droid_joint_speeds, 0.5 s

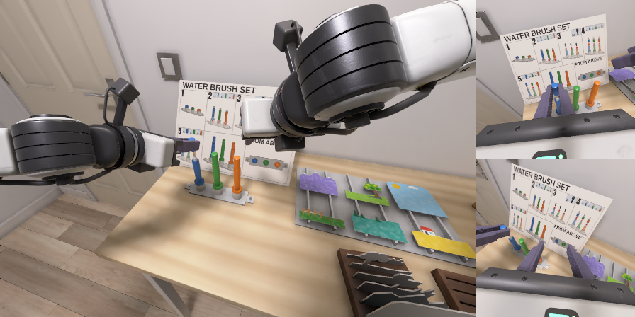R joints 136 38 -107 132 -103 82 99, 470 -143 1068, 74 -7 -67, -10 -100 -1, 60. L joints 108 43 -101 123 -132 47 67, 543 23 1027, 71 -50 -50, -58 -82 0, 16. Torso joints 289. Base. Head -12 38. Camera 154 -18 1271, 77 -16 -62, -21 -98 0

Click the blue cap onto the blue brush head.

[0.00, 0.00, 0.00, 0.00, 0.00, 0.00, 0.00, 0.53, -0.11, 0.00, -0.01, 0.01, -0.15, 0.00, 0.05, 1.00, 0.000, 0.000, 0.000, 0.000, 0.00, 0.00]
